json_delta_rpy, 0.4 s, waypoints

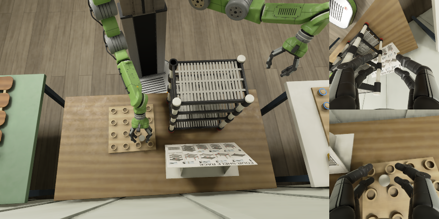R 600 -176 87, 59 -16 -79, -25 -97 0, 49, tips 18 -33 147, 18 32 147, -18 32 146, -18 -33 146. L 511 499 438, 30 -36 -88, 77 63 0, 52, tips 18 34 147, 18 -34 147, -18 -34 147, -18 34 147. Base. Camera 862 -130 1266, -32 10 -94, 24 97 2

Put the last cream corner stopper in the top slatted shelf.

{"right": {"position": {"x": -0.1, "y": 0.6, "z": -31.4}, "grip": 0.27, "thumb": {"thumb_x": 0.0, "thumb_y": 2.6, "thumb_z": 0.0}, "index": {"index_x": 0.0, "index_y": -2.5, "index_z": 0.6}, "middle": {"middle_x": 0.0, "middle_y": -2.3, "middle_z": 0.6}, "ring": {"ring_x": 0.0, "ring_y": 2.4, "ring_z": 0.6}}, "left": {"position": {"x": 0.4, "y": 0.0, "z": -0.1}, "thumb": {"thumb_x": 0.0, "thumb_y": 0.2, "thumb_z": 0.0}, "index": {"index_x": 0.0, "index_y": -0.3, "index_z": 0.0}, "middle": {"middle_x": 0.0, "middle_y": 0.1, "middle_z": -0.2}, "ring": {"ring_x": 0.0, "ring_y": -0.4, "ring_z": -0.2}}, "base": {"forward": 0.2, "left": 0.1, "turn_left": 0.0}}
